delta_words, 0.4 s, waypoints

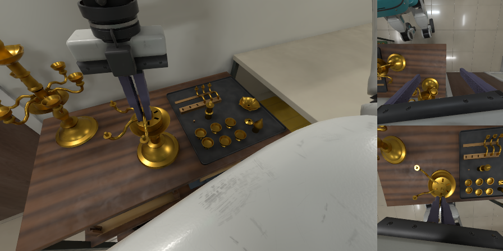R -101 250 233, -1 100 -2, 98 1 19, 7. L -422 153 109, 0 100 0, -85 0 -53, 128. Base. Head -32 52. Camera 476, 0 78 62, 100 0 0

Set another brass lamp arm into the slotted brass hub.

R down 14 tipright 1 close 7 L away 1 B500500500 E500500
